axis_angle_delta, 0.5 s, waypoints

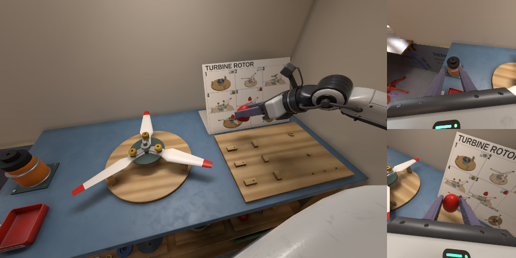R 470 -426 158, 76 11 -64, 15 -99 0, 52. L 542 304 225, 74 9 -67, 12 -99 0, 43. Base. Head -28 42. Camera 144 -39 492, 66 -35 -67, -47 -88 0

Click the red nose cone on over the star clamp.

right position: 5.0 19.1 2.1; rotation: 0.01 0.00 1.00 23.3; gripper: 4.2
left position: 0.0 0.0 0.0
base: 0.0 0.0 0.0
